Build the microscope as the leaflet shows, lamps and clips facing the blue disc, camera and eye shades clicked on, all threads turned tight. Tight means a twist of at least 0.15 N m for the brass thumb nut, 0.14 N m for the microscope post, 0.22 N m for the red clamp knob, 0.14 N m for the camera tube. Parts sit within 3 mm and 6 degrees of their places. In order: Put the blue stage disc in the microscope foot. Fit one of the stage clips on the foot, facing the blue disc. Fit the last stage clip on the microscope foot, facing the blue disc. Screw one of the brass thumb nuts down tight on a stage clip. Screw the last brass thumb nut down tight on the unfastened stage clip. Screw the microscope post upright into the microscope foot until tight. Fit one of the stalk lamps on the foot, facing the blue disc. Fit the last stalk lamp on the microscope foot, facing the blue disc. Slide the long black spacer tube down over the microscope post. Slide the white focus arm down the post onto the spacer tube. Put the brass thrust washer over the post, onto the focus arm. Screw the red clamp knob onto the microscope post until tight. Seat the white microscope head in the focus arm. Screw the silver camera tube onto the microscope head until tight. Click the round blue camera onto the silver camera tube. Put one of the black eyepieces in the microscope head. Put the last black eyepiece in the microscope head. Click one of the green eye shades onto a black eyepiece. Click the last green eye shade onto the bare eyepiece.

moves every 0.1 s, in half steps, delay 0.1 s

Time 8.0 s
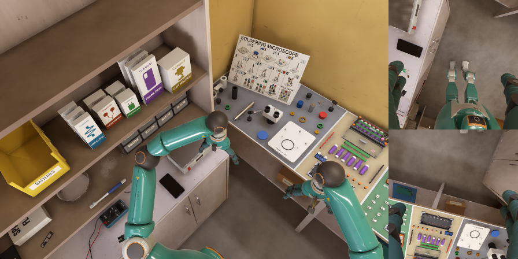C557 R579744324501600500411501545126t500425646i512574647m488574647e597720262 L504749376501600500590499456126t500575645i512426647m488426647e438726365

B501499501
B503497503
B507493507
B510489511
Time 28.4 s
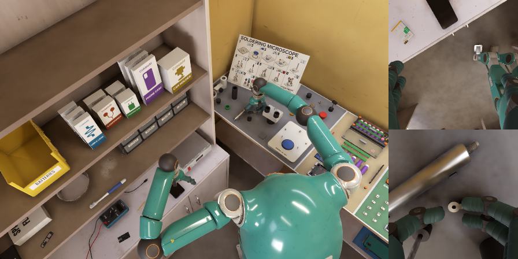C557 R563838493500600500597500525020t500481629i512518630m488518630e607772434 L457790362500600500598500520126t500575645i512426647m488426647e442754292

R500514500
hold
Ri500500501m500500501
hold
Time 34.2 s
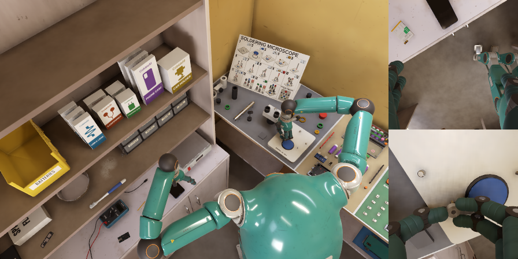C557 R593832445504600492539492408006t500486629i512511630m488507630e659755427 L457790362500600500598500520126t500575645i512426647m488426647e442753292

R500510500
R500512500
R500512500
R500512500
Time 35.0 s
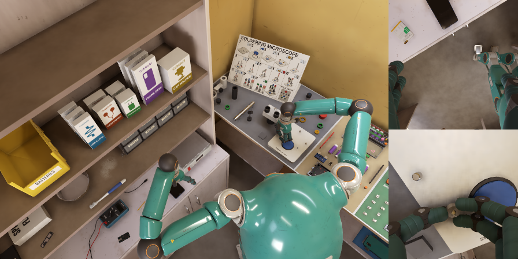C557 R593837445504600493539492408006t500486629i512511630m488507630e658757428 L457790362500600500598500520126t500575645i512426647m488426647e442753292

R500500500
Rt500502500
hold
hold
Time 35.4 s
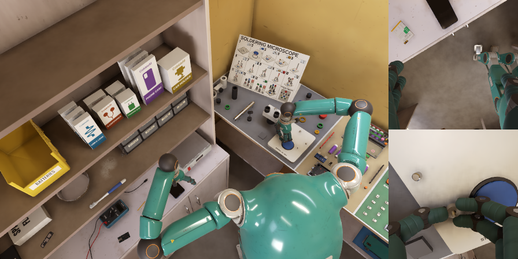C557 R593837445504600493539492408006t500486629i512511630m488507630e658757428 L457790362500600500598500520126t500575645i512426647m488426647e442753292

hold
hold
Rt500502500i500496498m500499499
Rt500501500i500499500
Rt500499500i500501500m500501500
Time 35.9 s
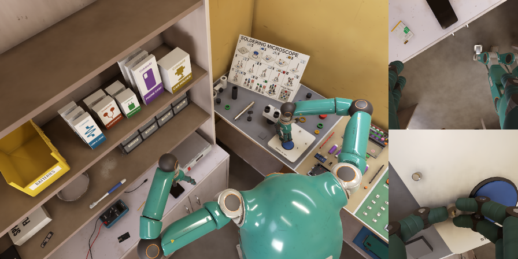C557 R593837445504600493539492408006t500486629i512511630m488507630e658757428 L457790362500600500598500520126t500575645i512426647m488426647e442753292

Rt500497500i500502500m500502500
R500500500t500496500i500504500m500504500
Rt500495500i500505500m500505500
Rt500495501i500506500m500510500
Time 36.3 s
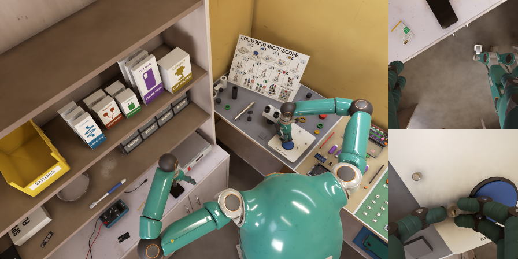C557 R593837445504600493539492408011t500483629i512514630m488509630e658757428 L457790362500600500598500520126t500575645i512426647m488426647e442753292

Rt500495501m500508500
Rm500505500
Ri500503501
hold
hold
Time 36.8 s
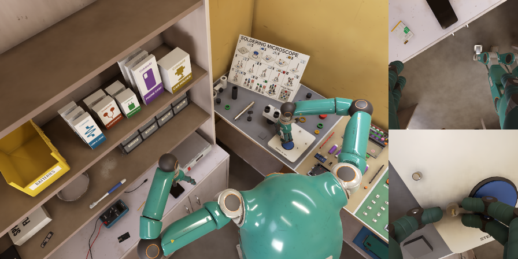C557 R593836445504600493539492408023t500478629i512518630m488517630e658757428 L457790362500600500598500520126t500575645i512426647m488426647e442753292

hold
Rt500500501
R500498500
R500480500i500501501
R500460500t500501500
R500434500t500503500i500498500
R500420500
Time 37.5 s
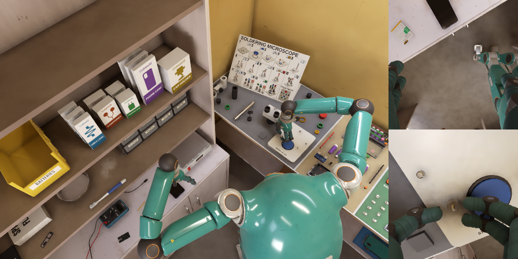C557 R593832445504600493539492408023t500478630i512520631m488517630e659755427 L457790362500600500598500520126t500575645i512426647m488426647e442753292

R500428502
R500450500
R500474500
hold
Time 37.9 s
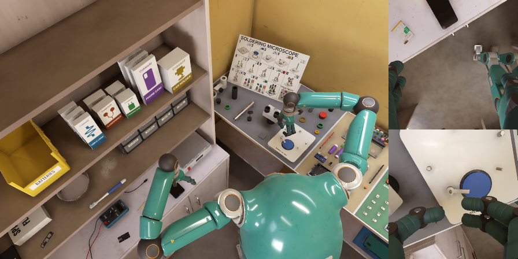C557 R593817445504600493539492408020t500481630i512518631m488517630e660749425 L457790362500600500598500520126t500575645i512426647m488426647e442753292

hold
hold
R500486500
R500468500
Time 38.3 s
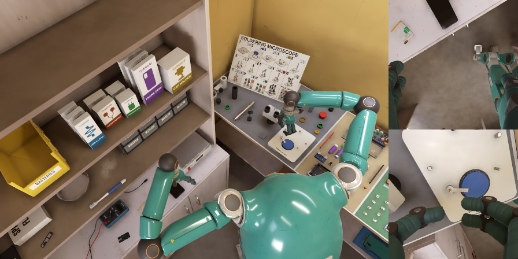C557 R593816445504600493539492408019t500481630i512518631m488517630e660749425 L457790362500600500598500520126t500575645i512426647m488426647e442753292

R500448500
R500440502e501468490
R500448500
R500464500
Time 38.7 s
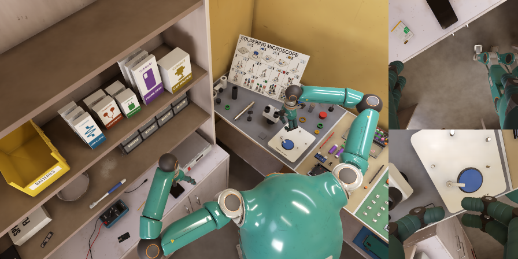C557 R593805445503600493539492408019t500481630i512518631m488517630e660744424 L457790362500600500598500520126t500575645i512426647m488426647e442753292

R500482500
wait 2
R500500500
hold
Rt500494506i500506506m500506506
Rt500479514i500523515m500524515
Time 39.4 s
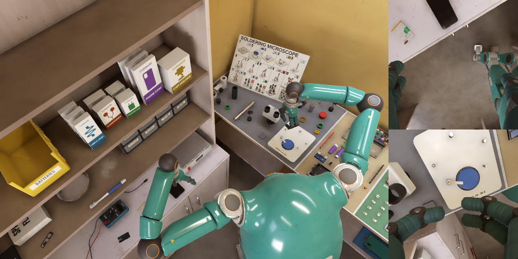C557 R593802445504600493539492408020t500481630i512518631m488518631e660742423 L457790362500600500598500520126t500575645i512426647m488426647e442753292

Rt500458517i500543517m500543517
Rt500453509i500548509m500548509
hold
Rt500482497i500516497
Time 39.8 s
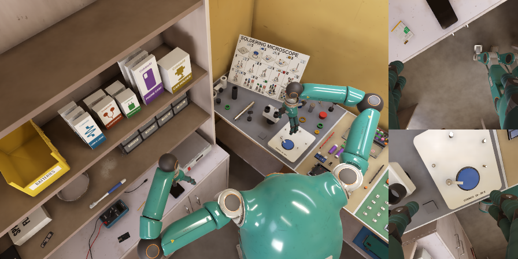C557 R593802445504600493539492408111t500436648i512564649m488564649e660742423 L457790362500600500598500520126t500575645i512426647m488426647e442753292

hold
Rm500502499
R500498500t500504500i500497500m500497500
R500492500t500513500i500488500m500489500
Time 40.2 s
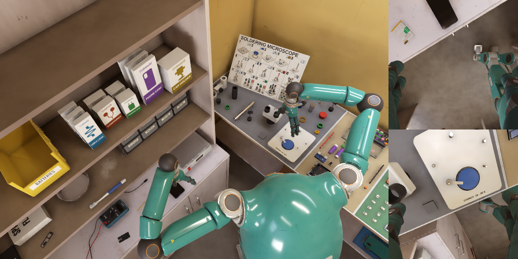C557 R593802445504600493539492408126t500425645i512573647m488573647e660742423 L457790362500600500598500520126t500575645i512426647m488426647e442753292

R502484502i500488500m500488500
R507482507500502500500t500510499i500489499m500490499
R515484514500504500500t500507500i500489500m500490500
R524490523500512500500t500506500i500489500m500489500
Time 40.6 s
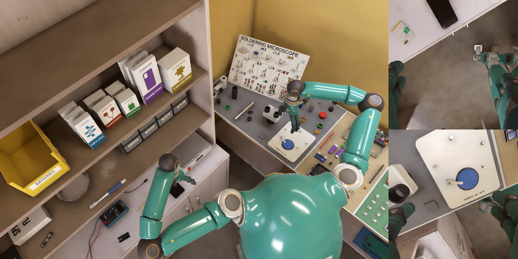C557 R594798446504600493538492408102t500439645i512559647m488559647e660741423 L457790362500600500598500520126t500575645i512426647m488426647e442753292

R533496532500520500500t500505500i500488500m500488500
R542504539502528500500t500506500i500488500m500489500
R548508543502536500500t500507500i500488500m500489500
R551510546502542500500t500508500i500488500m500488500
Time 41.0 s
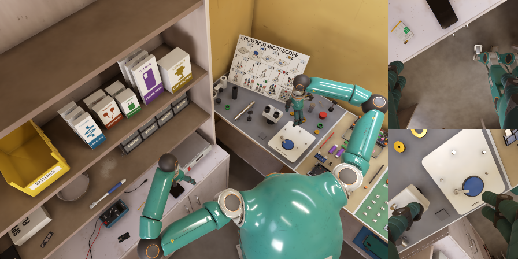C557 R602798453502600493521493403081t500446646i512544647m488546647e664741421 L457790362500600500598500520126t500575645i512426647m488426647e442753292

R551512548502546500500t500509500i500488500m500488500
R547512545502546500500t500509500i500488500m500488500
R546512541502544498500t500509500i500488500m500488500
R544512541502544498500t500510500i500488500m500487500
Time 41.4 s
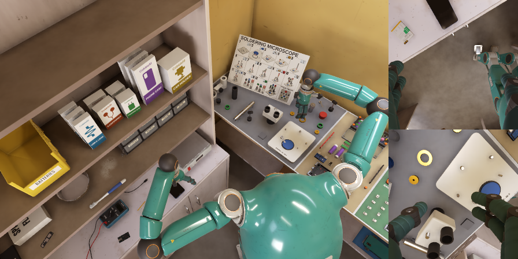C557 R612800463499600494488494401057t500457646i512530647m488532647e669743419 L457790362500600500598500520126t500575645i512426647m488426647e442753292

R542512539502546500500t500512500i500488500m500487500e507502495
R540510539502546500500t500512500i500495500m500494500e507498495
R540508539502544498500t500512500i500495500m500494500
R540512537500544498500t500513500
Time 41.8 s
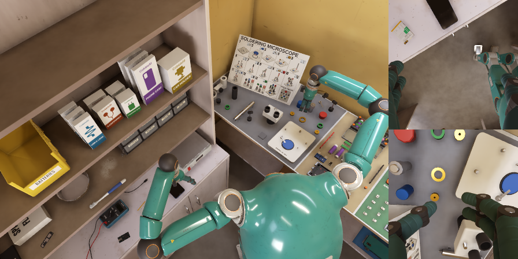C557 R621803471498600496456495411032t500471646i512519647m488520647e671744417 L457790362500600500598500520126t500575645i512426647m488426647e442753291

R540512537500546498500t500502499i500497499m500497499
R540510537502544498500t500504498i500495498m500495498
R538512536502544498500t500501500i500499500m500499500
R540512537502546498500t500506500i500498500m500498500
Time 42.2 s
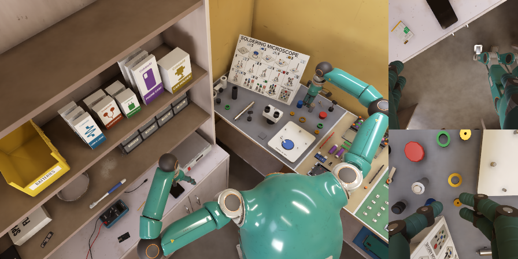C557 R630805479497600497428496430020t500478645i512515646m488515646e671746418 L457790362500600500598500520126t500575645i512426647m488426647e442753292

R540510537502544498500t500506499i500498499m500497499
R540510539502544498500i500497499m500497499
R540512539500544498500t500500501i500502501m500502501
R542514539500544498500
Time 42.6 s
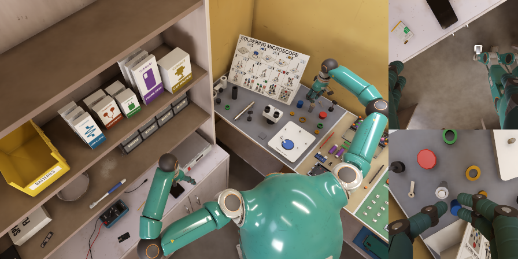C557 R639807487498600499409497458012t500484644i512513645m488513645e670748419 L457790362500600500598500520126t500575645i512426647m488426647e442753292

R546514541500544498500t500499501m500503501
R546516543500544498500
R548518543500544498500
R548524543502542496500
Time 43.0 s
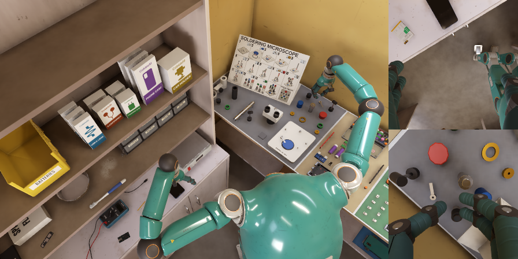C557 R649811496498600499400498491016t500483645i512516647m488516647e665751423 L457790362500600500598500520126t500575645i512426647m488426647e442753291

R544530541502538496500
R536536534500530498500
R527538525500522498500
R517538514
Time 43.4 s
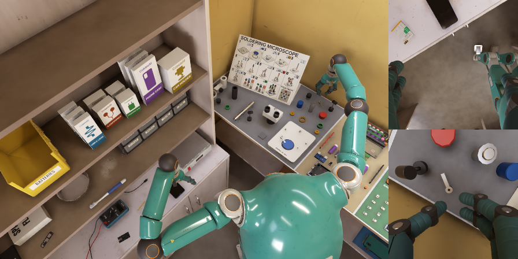C557 R658817504499600500401499517016t500483645i512516647m488516647e655758429 L457790362500600500598500520126t500575645i512426647m488426647e442753291

R507536507
R504530502500500500500
R500522502
R500510502
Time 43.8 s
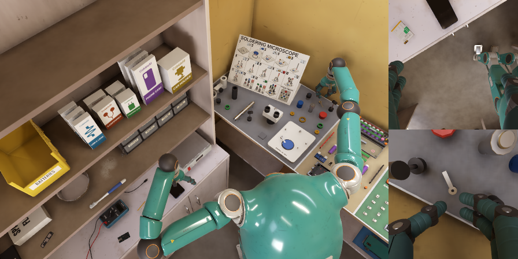C557 R660824506500600500402500520016t500483645i512516647m488516647e650765432 L457790362500600500598500520126t500575645i512426647m488426647e442753291

R500504500
hold
hold
R500512496
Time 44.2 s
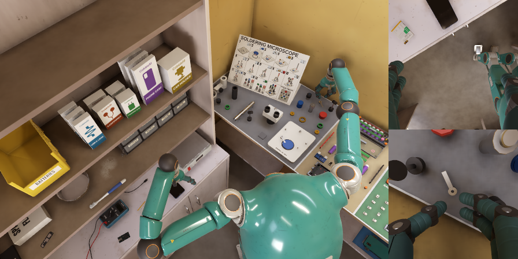C557 R659825506500600500402500520016t500483645i512516647m488516647e649766432 L457790362500600500598500520126t500575645i512426647m488426647e442753292

R501528494
R501542494
R500546496502498500500
R500540498
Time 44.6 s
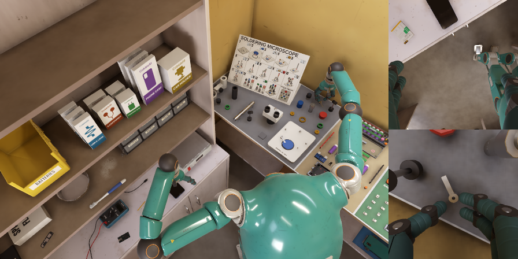C557 R659832505500600500402500519016t500483645i512516647m488516647e653767431 L457790362500600500598500520126t500575645i512426647m488426647e442753292

R500528498
R500516498
R500508500
hold
